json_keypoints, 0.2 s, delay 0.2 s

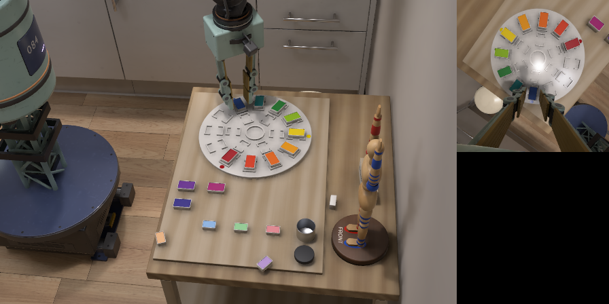R 703 -99 58, 0 0 -100, -86 -50 0, 38. Camera 903 -1215 1129, -14 65 -75, 99 14 -6
{"arm": {"points": [703.6, -98.6, 177.8, 728.5, -83.9, 57.7, 678.2, -113.1, 57.8]}}

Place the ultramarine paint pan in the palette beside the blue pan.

{"arm": {"points": [688.0, -153.8, 199.0, 710.3, -135.0, 79.0, 666.1, -172.9, 79.0]}}
